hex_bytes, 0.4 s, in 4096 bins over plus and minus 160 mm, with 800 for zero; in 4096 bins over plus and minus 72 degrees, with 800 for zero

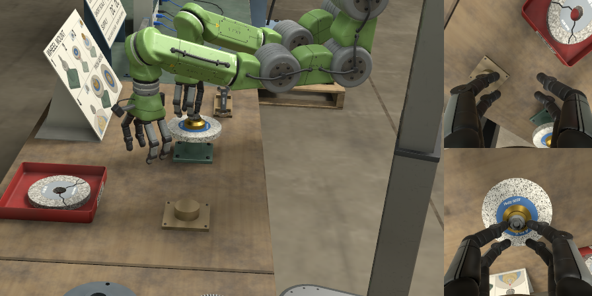R -49 763 1712, 0 100 0, -27 0 -96, 29, tips 18 -23 147, 18 22 147, -18 21 146, -18 -21 146. L -137 743 1429, 0 100 0, -66 0 75, 61, tips 19 39 146, 18 -39 146, -18 -39 146, -18 39 146. Base. Camera 895, 3 45 89, 100 -6 0

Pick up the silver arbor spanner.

84C8A57FE7FC7FC29DC5880080080080080080080080D80C800800800800800800800800800824800800800800800800800800800800800800800800800
